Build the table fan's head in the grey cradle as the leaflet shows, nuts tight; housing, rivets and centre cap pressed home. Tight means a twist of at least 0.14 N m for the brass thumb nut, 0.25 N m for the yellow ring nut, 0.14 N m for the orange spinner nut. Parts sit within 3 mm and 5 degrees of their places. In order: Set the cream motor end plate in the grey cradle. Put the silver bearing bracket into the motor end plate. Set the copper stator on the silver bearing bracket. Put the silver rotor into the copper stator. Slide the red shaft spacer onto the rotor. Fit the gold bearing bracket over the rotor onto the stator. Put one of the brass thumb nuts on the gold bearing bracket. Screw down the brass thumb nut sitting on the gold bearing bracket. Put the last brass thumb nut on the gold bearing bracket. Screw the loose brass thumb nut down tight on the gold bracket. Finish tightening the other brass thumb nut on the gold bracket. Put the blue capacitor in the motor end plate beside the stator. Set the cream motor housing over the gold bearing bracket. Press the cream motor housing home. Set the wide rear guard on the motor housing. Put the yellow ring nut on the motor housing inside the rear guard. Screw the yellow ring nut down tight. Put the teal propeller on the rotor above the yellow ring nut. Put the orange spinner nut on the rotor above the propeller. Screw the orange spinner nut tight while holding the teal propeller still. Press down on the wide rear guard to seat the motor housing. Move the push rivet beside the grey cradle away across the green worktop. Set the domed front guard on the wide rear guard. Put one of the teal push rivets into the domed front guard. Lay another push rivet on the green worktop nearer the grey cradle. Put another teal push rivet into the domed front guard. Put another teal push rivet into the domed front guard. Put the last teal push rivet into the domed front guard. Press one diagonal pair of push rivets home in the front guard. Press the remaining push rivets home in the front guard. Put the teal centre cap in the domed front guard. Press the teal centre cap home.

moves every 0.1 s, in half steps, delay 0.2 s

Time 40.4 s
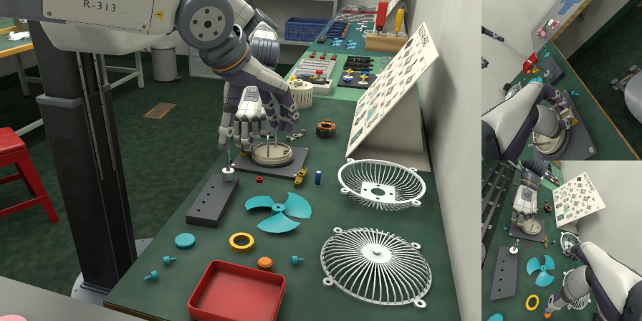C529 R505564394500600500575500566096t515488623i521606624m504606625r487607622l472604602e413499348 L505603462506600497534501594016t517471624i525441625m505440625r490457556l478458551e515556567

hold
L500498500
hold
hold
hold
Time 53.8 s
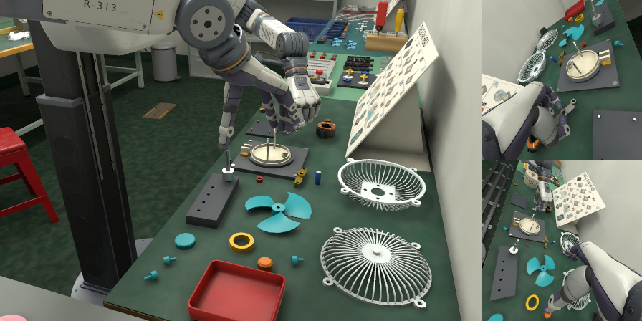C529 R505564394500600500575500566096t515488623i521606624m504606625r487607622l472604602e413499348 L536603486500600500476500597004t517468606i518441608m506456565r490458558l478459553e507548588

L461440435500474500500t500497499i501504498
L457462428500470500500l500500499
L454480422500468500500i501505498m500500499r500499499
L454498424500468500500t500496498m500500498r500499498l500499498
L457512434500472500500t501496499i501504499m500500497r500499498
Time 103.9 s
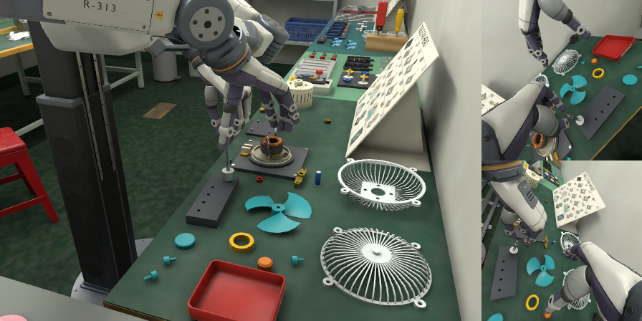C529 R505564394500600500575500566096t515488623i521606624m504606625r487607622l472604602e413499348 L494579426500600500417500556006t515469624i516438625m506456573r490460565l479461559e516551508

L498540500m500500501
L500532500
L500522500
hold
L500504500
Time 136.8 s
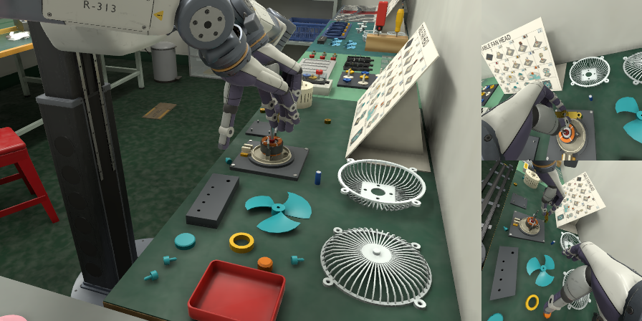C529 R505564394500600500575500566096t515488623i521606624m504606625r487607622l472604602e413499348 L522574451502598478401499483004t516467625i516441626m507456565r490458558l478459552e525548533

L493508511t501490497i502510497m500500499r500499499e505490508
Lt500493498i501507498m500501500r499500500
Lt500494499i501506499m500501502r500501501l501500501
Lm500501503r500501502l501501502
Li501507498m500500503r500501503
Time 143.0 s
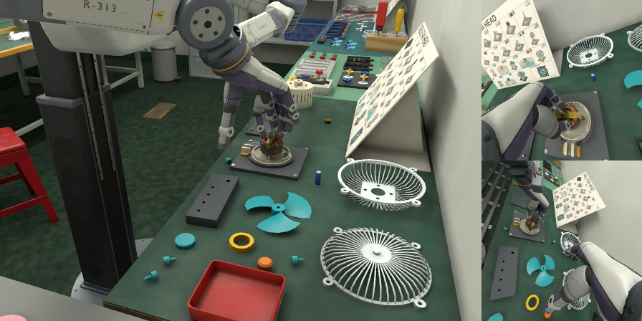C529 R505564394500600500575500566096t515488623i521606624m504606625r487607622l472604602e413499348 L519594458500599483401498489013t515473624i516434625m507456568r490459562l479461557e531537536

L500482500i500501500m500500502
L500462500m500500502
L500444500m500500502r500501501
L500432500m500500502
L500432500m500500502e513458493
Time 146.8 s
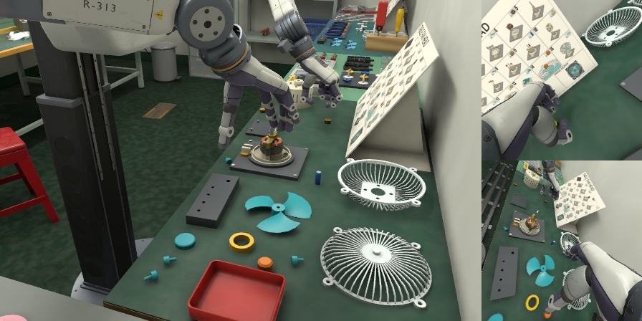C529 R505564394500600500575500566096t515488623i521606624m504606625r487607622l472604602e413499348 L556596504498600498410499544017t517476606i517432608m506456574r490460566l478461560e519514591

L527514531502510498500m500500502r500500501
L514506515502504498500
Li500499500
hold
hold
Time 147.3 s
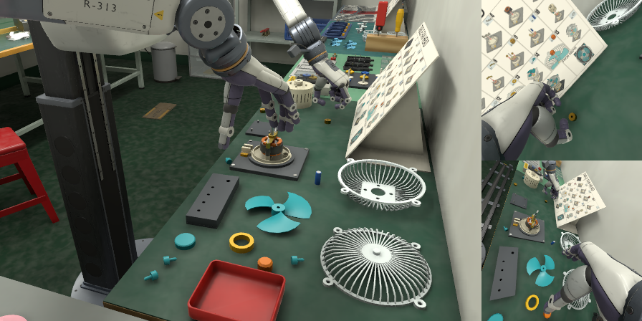C529 R505564394500600500575500566096t515488623i521606624m504606625r487607622l472604602e413499348 L565601516500600500417500556016t517475606i517432608m507456574r490459566l479461559e515512596

L498508500
L498518500
L498530498
L500538498498500500500
L498540500
L500538500
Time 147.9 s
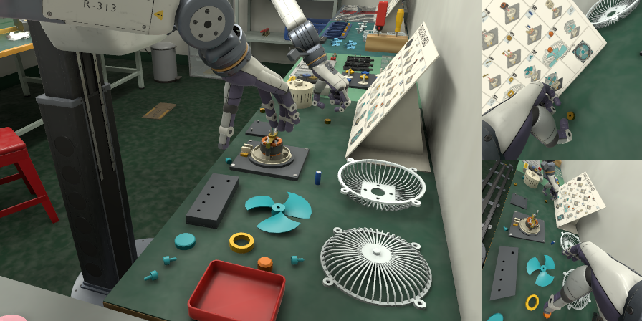C529 R505564394500600500575500566096t515488623i521606624m504606625r487607622l472604602e413499348 L565604516500600501417500556016t517475606i517431608m506456575r490460566l479461559e516514595

L500526500
L500516500500500500500
hold
hold
hold
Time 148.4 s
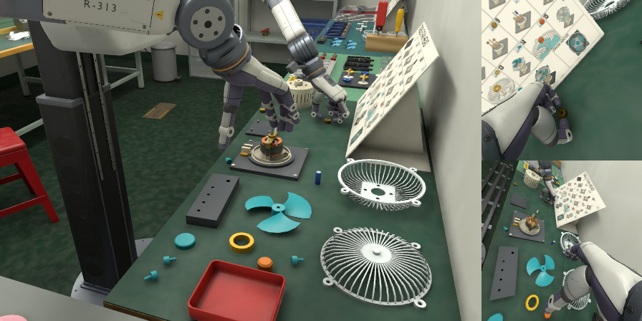C529 R505564394500600500575500566096t515488623i521606624m504606625r487607622l472604602e413499348 L565612516500600500417500556016t517475606i517431608m506456575r490460566l479461559e516519593

L500500500
L500502500
Lt501495500i501505500
hold
Li500505500
Lt500498500i500505500
Lt500499500i500505500
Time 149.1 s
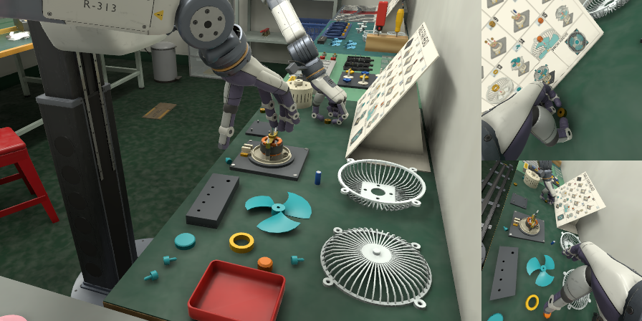C529 R505564394500600500575500566096t515488623i521606624m504606625r487607622l472604602e413499348 L565613516500600500417500556011t517472606i518435608m506456575r490460566l479461559e517519593

Lt500503500i501505500
Lt500502500i500501500
L500502500t500498499i500501499m500500498r500500499l500500499
Lt500497499m500500497r500500497l500500498
L500502500t500497499i500502499l500500497
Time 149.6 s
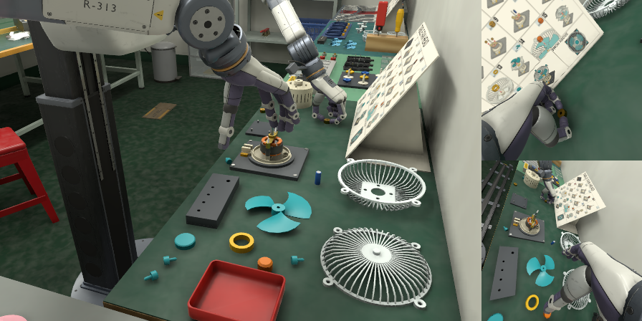C529 R505564394500600500575500566096t515488623i521606624m504606625r487607622l472604602e413499348 L565613516500600500417500556009t518472606i518441608m507456575r490460566l479461559e517519593

L500502500m500500497r500500497
L500504500m500500497r500500497l500499498
Lm500500497r500499498
Lt500499500r500499498l500499499
hold
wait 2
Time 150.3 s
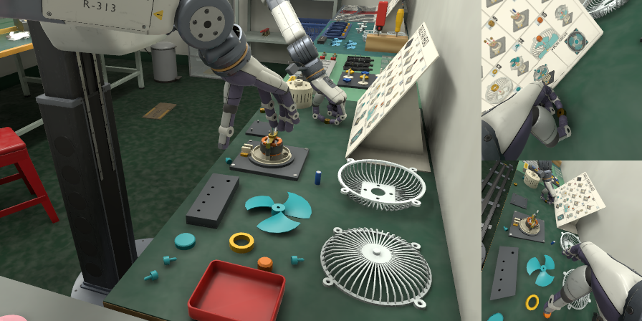C529 R504564394500600500575500566096t515488623i521606624m504606625r487607622l472604602e413499348 L565613516500600500417500556006t518469606i518440607m507456569r490459561l478460555e517519593

Li501503499m500500499l501500499
Lt500498499r500500499
Lm500500498
Lr500499499l500500499
Li500503499
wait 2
L500498500
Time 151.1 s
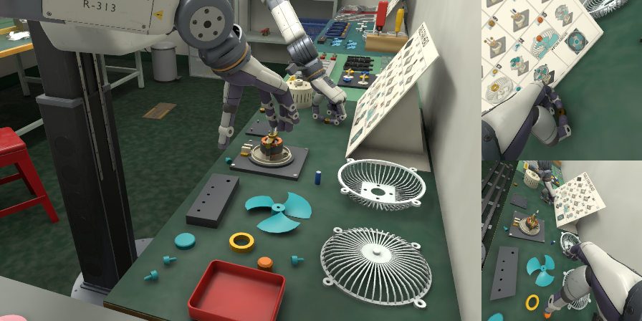C529 R504564394500600500575500566096t515488623i521606624m504606625r487607622l472604602e413499348 L565613516500600500417500556005t518469606i519440608m507456567r490458560l479460554e517519593

L500494500
L498480496500502500500
L493466489500504500500
L477452470500508500500
L461448448500512500500
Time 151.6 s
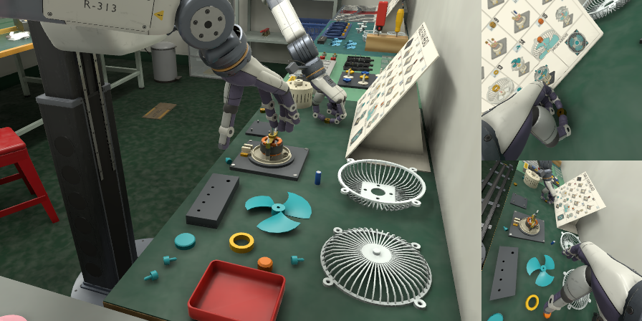C529 R505564394500600500575500566096t515488623i521606624m504606625r487607622l472604602e413499348 L564612515500600500417500556005t518468606i518440608m507456566r490458559l479460554e516518593

L449446429500516500500
L442450419500518500500e525482471
L437452416500520500500e530484461
L435450414500520502500
L435450414500520502500
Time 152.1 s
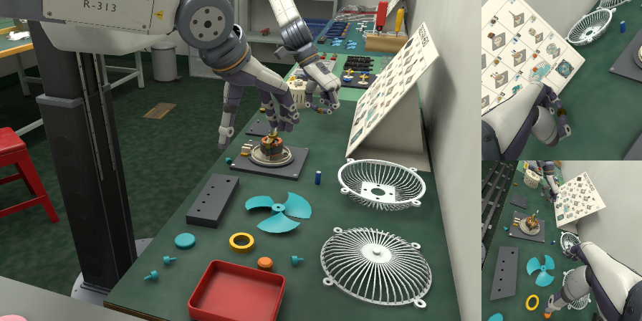C529 R505564394500600500575500566096t515488623i521606624m504606625r487607622l472604602e413499348 L554599502500600500424500565005t518468606i518440608m507456566r490458559l479460554e519514591

L437452416500520500500
L437452416500522500500e534486436
L437452414500522502500e535480428
L437452414500520502500e533480426
Re500502500 L435456414500520500500e532478418
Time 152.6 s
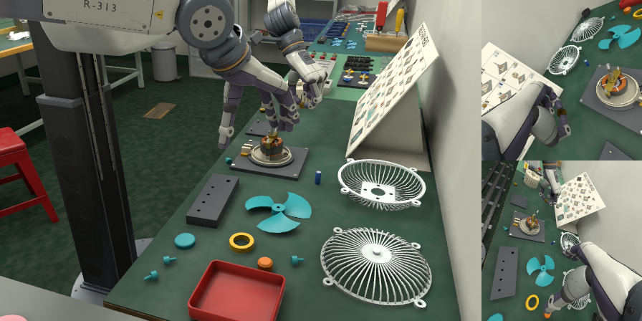C529 R505564394500600500575500566096t515488623i521606624m504606625r487607622l472604602e413499348 L538586480500600500437500578005t518468606i518440608m507456566r490458559l479460554e527511578

L435468414500520500500
L437488416500520500500
L447512427498518500500t499500500i501504498r500500499
L458540446498514500500
L477560470e502538462
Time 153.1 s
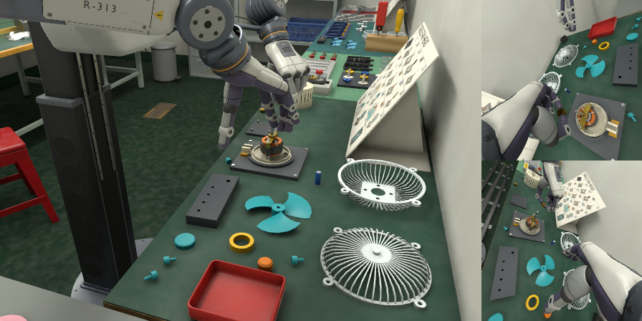C529 R505564394500600500575500566096t515488623i521606624m504606625r487607622l472604602e413500348 L522577458500600500452500588005t518468606i518440608m507456566r490458559l479460554e535508556

L491566489e498540478
L498552498e495538492
L498534500e496528498
L500518500
hold
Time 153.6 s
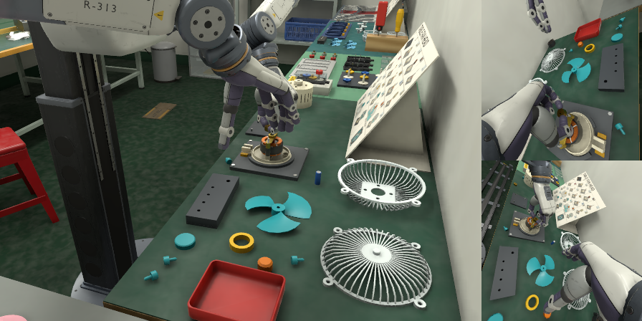C529 R505564394500600500575500566096t515488623i521606624m504606625r487607622l472604602e413500348 L516590450500600500457500590006t517469607i519440608m507456566r490458559l479460554e536517547

hold
hold
L500500502502500498500
L500502500504500496500
L500504500501502494500
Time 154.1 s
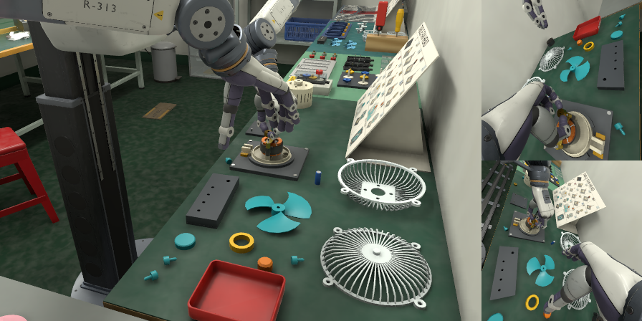C529 R505564394500600500575500566096t515488623i521606624m504606625r487607622l472604602e413499348 L516593450500600500457500590006t517469607i519440608m507456566r490458559l479460554e535519547

L500508500502500496500
L500512500
L500512500500500500500
L500512500
L500510500
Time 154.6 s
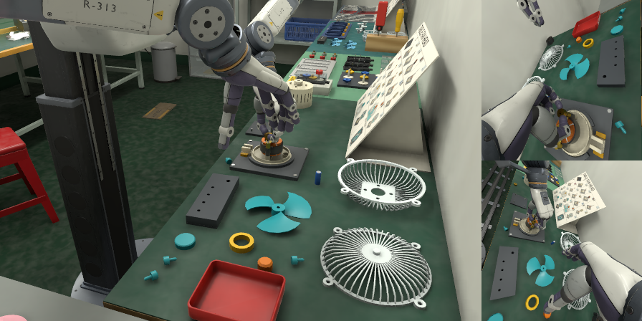C529 R505564394500600500575500566096t515488623i521606624m504606625r487607622l472604602e413499348 L517595450503600501457500590006t517469606i519440608m507456566r490458559l479460554e535520545

L500498500
L500492500
hold
Lt501497499i501504498
hold
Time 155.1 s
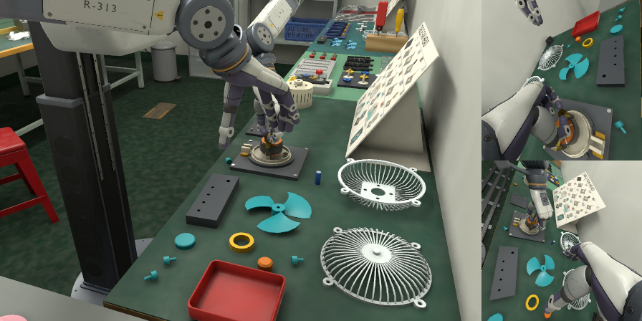C529 R505564394500600500575500566096t515488623i521606624m504606625r487607622l472604602e413499348 L517595450503600501458500591006t517469607i519440608m507456566r490458559l479460554e535521545

Li500504498
Lt500499499
Lm500500501r500500501
Ll500500501
L502496500502500500500
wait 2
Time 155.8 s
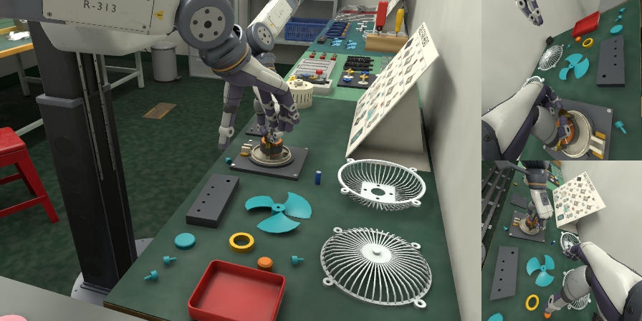C529 R505564394500600500575500566096t515488623i521606624m504606625r487607622l472604602e413499348 L517595450503600501458500591005t518469607i518440608m507456567r490458559l478460554e535521545

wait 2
Lt500498498
L500500500
L498504500l501500499
L498504500500500498500m500500499
L500500500500500500500r500500499
hold
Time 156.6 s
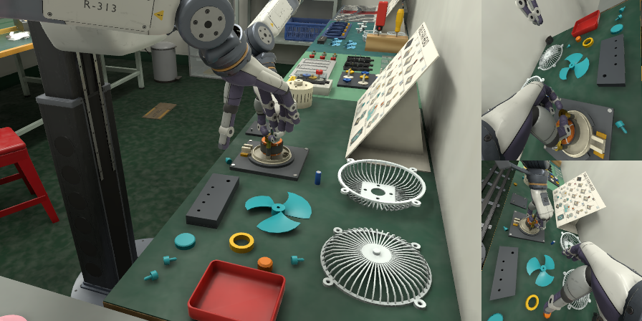C529 R505564394500600500575500566096t515488623i521606624m504606625r487607622l472604602e413499348 L517595450503600502458500591005t518469607i518441608m507456567r490458560l478460554e535520545

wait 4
L500500500t501496499
Lt500499499i500499499m500500502r500500501l500500501
Lt500502500i500495500m500500503r500500502l500500502
Lm500500503r500501503l500500503
Lt501503500m500500503
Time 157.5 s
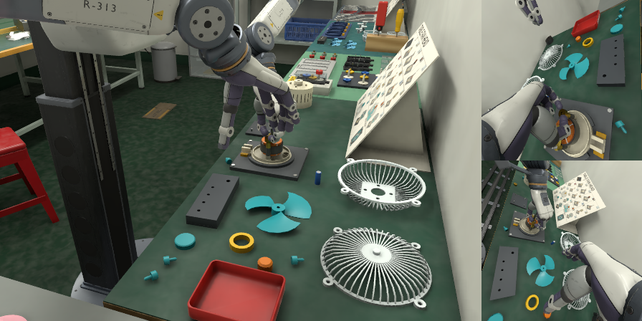C529 R505564394500600500575500566096t515488623i521606624m504606625r487607622l472604602e413499348 L517595450503600502458500591005t518468607i518440607m507456567r490458560l479460554e535520545

Lr500500502
Lt502501500m500500502r500500502l501501502
Lt501499500i499501500
Lt501497500i500504500m500500502r500500502
Lt500495499i501507499
Lt499494499i501508499
Lt498495499l500500501
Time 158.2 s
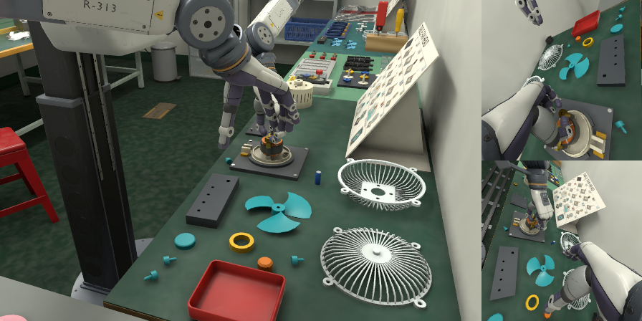C529 R505564394500600500575500566096t515488623i521606624m504606625r487607622l472604602e413499348 L517595450503600502458500591009t520471607i518437608m507456572r490459564l479461558e535520545

hold
Lt497495498i502505498r500500501
Lt496495498i503505498
Lt495495498i504505498
Lt495494498i504506498m500500501
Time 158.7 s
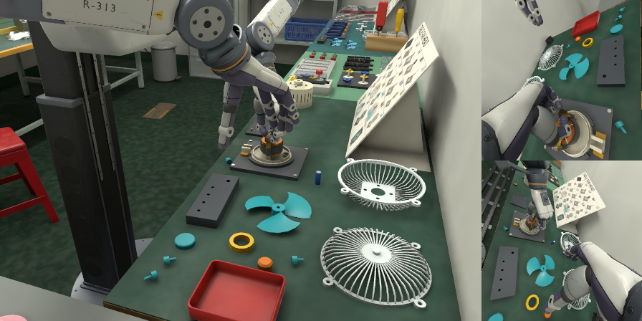C529 R504564394500600500575500566096t515488623i521606624m504606625r487607622l472604602e413499348 L517595450503600502458500591005t518468607i518440609m507456573r490459565l479461559e535520545

Lt496494498i503506498
Lt497493498i502505498
Lt498493498i501505498
Lt496499500i503499500
Lt495502500i503496500
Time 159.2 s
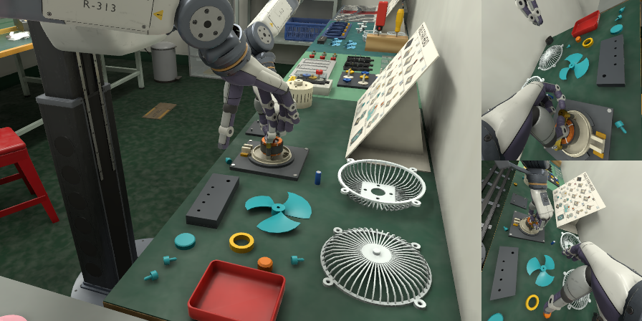C529 R504564394500600500575500566096t515488623i521606624m504606625r487607622l472604602e413499348 L517595450503600502458500591002t511467607i525444608m507456574r490459565l479461559e535520545

Li503495500
Lt501504499i499495500
Lt508504499i494495500
Lt512504500i489496500
Lt511502500i491498500
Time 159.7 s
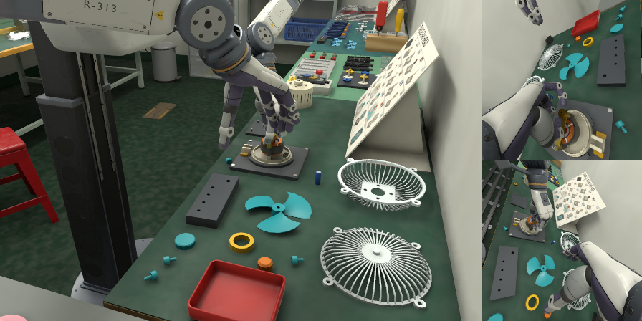C529 R505564394500600500575500566096t515488623i521606624m504606625r487607622l472604602e413499348 L517595450503600502458499591004t506468607i529440608m507456574r490459565l479461559e535520545

Lt506499500i495502500
Lt502496499i499505499
Lt500494499i500508499
Lt499495499i501507499
hold
